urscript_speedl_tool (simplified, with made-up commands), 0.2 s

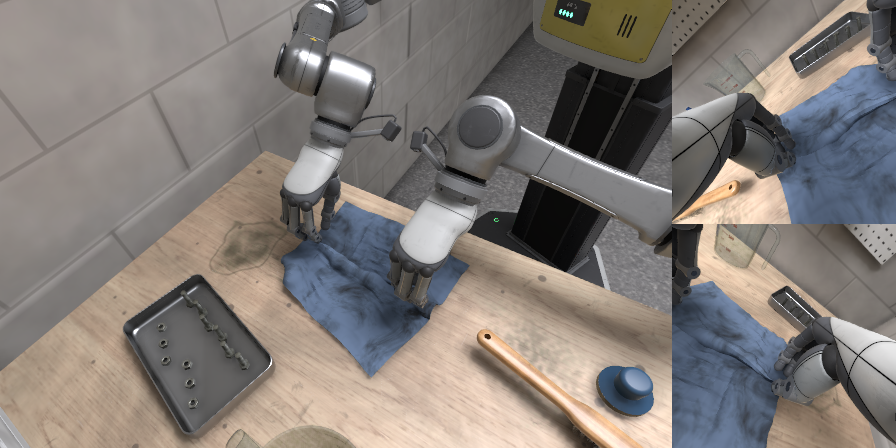R -78 499 438, -4 100 -4, -63 -5 -77, 13, tips 16 36 134, 25 65 136, 6 66 135, -11 65 131. L 62 498 321, -4 100 -5, 64 6 77, 3, tips 17 -41 134, 26 -61 136, 6 -60 135, -11 -63 132. Camera 1450, -7 74 66, 100 10 0

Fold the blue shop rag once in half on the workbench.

right: speedl(in_tool([0.001, 0.001, 0.005, 0.00, 0.00, 0.00]), a=5)
right: rq_move(179)
right: set_thumb([-0.004, -0.023, -0.001])
right: set_index([-0.001, 0.025, 0.000])
right: set_middle([0.000, 0.023, -0.001])
right: set_ring([0.000, 0.028, 0.000])
left: speedl(in_tool([0.000, -0.005, 0.005, 0.00, 0.00, 0.00]), a=5)
left: rq_move(154)
left: set_thumb([-0.007, 0.044, -0.001])
left: set_index([-0.007, -0.034, -0.006])
left: set_middle([0.000, -0.054, -0.004])
left: set_ring([0.000, -0.020, -0.005])
